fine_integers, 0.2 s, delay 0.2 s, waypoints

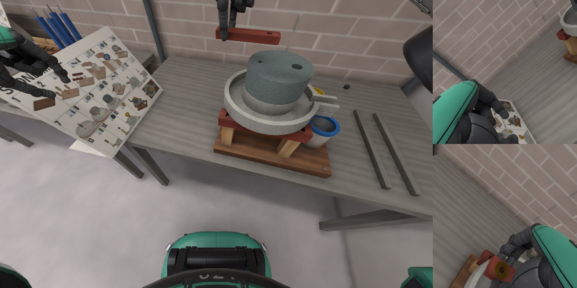R 578 -22 345, 0 -1 -100, 98 -22 0, 22, tips 15 26 124, 23 64 126, 6 63 125, -10 43 56, -22 42 51. L 448 330 292, 24 -11 -97, -88 41 -26, 13, tips 15 -27 124, 15 -68 125, 7 -43 74, -10 -40 66, -22 -39 59. Base. Head 0 42. Camera 182 0 468, 56 0 -83, 0 -100 0
57754,-2179,34532,24519,19599,-99,2219,1487,2623,12434,2339,6350,12568,556,6335,12486,-1014,4258,5556,-2186,4190,5095,44793,32952,29237,-16021,25131,-3280,1341,1495,-2692,12382,1488,-6753,12549,663,-4313,7422,-971,-4011,6584,-2165,-3863,5916,0,0,0,-8,7342

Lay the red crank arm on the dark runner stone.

60343,4380,29327,24257,19991,26,849,1633,5222,11538,2229,5078,12167,511,4983,11838,-1028,4285,5522,-2114,4111,5149,44793,32972,29167,-15985,25174,-3273,1353,1499,-2670,12385,1484,-6821,12479,657,-4325,7445,-974,-4002,6584,-2132,-3877,5862,-30,51,0,20,7342
